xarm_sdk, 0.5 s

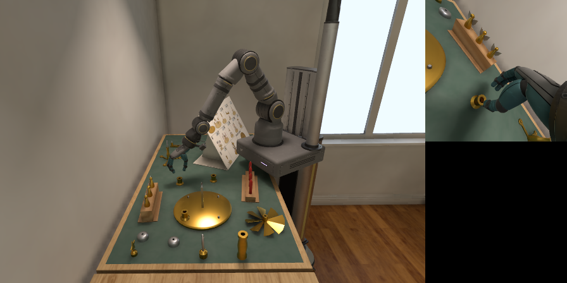R 497 -71 877, 1 0 -100, 96 -26 1, 33, tips 13 17 105, 20 62 105, 6 62 105. Base. Camera 831 808 1414, -46 -79 -40, -86 50 -1
arm.set_servo_cartesian([497.2, -71.1, 876.8, 179.7, 0.1, 74.7])
arm.set_gripper_position(343)
arm.move_thumb(13.2, 16.8, 104.5)
arm.move_index(19.8, 62.0, 105.5)
arm.move_middle(5.7, 61.9, 105.5)
base.move(0.0, 0.0, 0.0)

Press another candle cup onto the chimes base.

arm.set_servo_cartesian([496.6, -73.7, 865.7, 179.7, 0.1, 74.6])
arm.set_gripper_position(346)
arm.move_thumb(13.3, 16.7, 104.5)
arm.move_index(19.7, 62.1, 105.5)
arm.move_middle(5.8, 62.0, 105.5)
base.move(0.2, 0.0, 0.0)
